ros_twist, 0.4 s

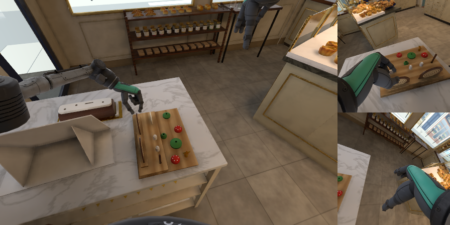R 589 -154 440, 0 0 -100, 100 0 0, 96, tips 15 -12 123, 21 106 124, 4 106 125, -13 107 122, -28 104 102. L 519 206 139, -38 -21 -90, -44 90 -3, 7, tips 15 -31 124, 16 -62 125, 6 -44 75, -10 -40 66, -22 -39 60. Base. Camera 81 9 626, 67 8 -74, 12 -99 0

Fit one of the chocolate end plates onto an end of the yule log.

right_twist: {linear: {x: 0.000, y: 0.000, z: 0.000}, angular: {x: 0.00, y: 0.00, z: 0.00}}
right_gripper: {position: 0.096}
right_thumb: {thumb_x: 0.000, thumb_y: 0.000, thumb_z: 0.000}
right_index: {index_x: 0.000, index_y: 0.000, index_z: 0.000}
right_middle: {middle_x: 0.000, middle_y: 0.000, middle_z: 0.000}
right_ring: {ring_x: 0.000, ring_y: 0.000, ring_z: 0.000}
right_little: {little_x: 0.000, little_y: 0.000, little_z: 0.000}
left_twist: {linear: {x: 0.002, y: 0.001, z: -0.018}, angular: {x: -0.02, y: 0.01, z: -0.05}}
left_gripper: {position: 0.008}
left_thumb: {thumb_x: 0.000, thumb_y: 0.000, thumb_z: 0.000}
left_index: {index_x: 0.000, index_y: 0.000, index_z: 0.000}
left_middle: {middle_x: 0.000, middle_y: 0.000, middle_z: 0.000}
left_ring: {ring_x: 0.000, ring_y: 0.000, ring_z: 0.000}
left_little: {little_x: 0.000, little_y: 0.000, little_z: 0.000}
cmd_vel: {linear: {x: 0.000, y: 0.000}, angular: {z: 0.000}}
